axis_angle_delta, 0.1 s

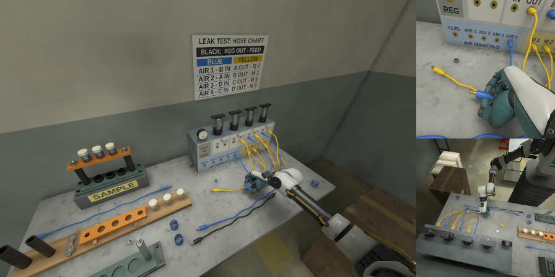R 458 -404 870, 7 48 -88, 99 -15 0, 2, tips 17 34 107, 18 58 109, 6 45 63, -10 42 56, -22 41 51. Base. Head -22 33. Camera 83 -40 1500, 77 -31 -56, -38 -93 0

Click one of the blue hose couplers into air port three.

position: 0.8 -0.1 3.8; rotation: 0.03 -0.06 -1.00 11.0; gripper: 0.0; thumb: 0.3 2.5 -1.8; index: 0.6 -2.6 -2.1; middle: 0.0 0.0 0.0; ring: 0.0 0.0 0.0; little: 0.1 -0.1 0.1
base: 0.0 0.0 0.0
